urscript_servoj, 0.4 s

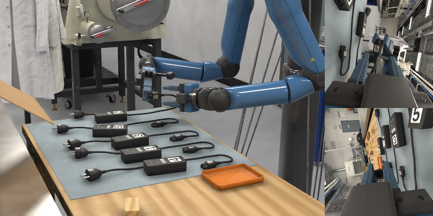R joints -7 1 98 73 -87 2, 438 42 991, -2 96 -28, 14 -28 -95, 22. L joints 5 -38 122 87 -47 -7, 363 78 996, 74 -67 -12, 2 -14 99, 44. Torso joints 738. Base. Camera 364 1771 1445, 1 -96 -28, -100 -1 0
servoj([-0.1202, 0.0229, 1.7082, 1.2700, -1.5184, 0.0433]) # right
rq_move(196) # right
servoj([0.0944, -0.6572, 2.1230, 1.5106, -0.8250, -0.1282]) # left
rq_move(136) # left
set_torso([0.738])
set_base([0.000, 0.000, 0.0000])

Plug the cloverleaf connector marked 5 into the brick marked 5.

servoj([-0.1125, 0.0099, 1.5660, 1.5300, -1.4546, -0.0123]) # right
rq_move(255) # right
servoj([0.1181, -0.6377, 2.0461, 1.6872, -0.8649, -0.2097]) # left
set_base([0.000, 0.000, -0.0001])
